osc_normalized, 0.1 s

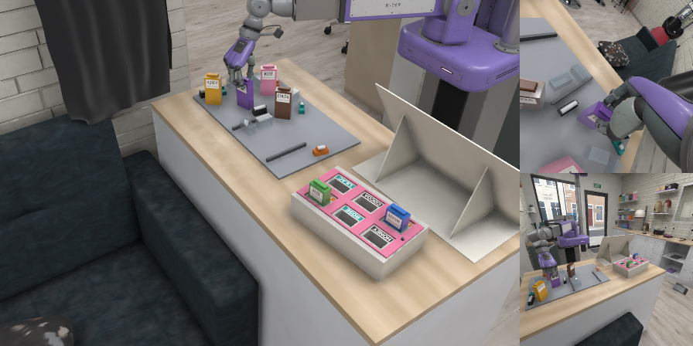R 648 -251 982, -14 -3 -99, 96 23 -14, 21, tips 15 28 122, 23 64 123, 6 64 123, -8 29 71, -17 31 62. Base. Camera 1454 959 1869, -44 -61 -65, -82 58 1

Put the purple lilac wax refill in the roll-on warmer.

[0.002, 0.000, 0.029, 0.000, 0.000, 0.000, 0.88, 0.000, 0.000, 0.000, 0.000, 0.000, 0.000, 0.000, 0.000, 0.000, 0.000, -0.002, -0.007, 0.000, 0.000, 0.000, 0.000, 0.000, 0.000]
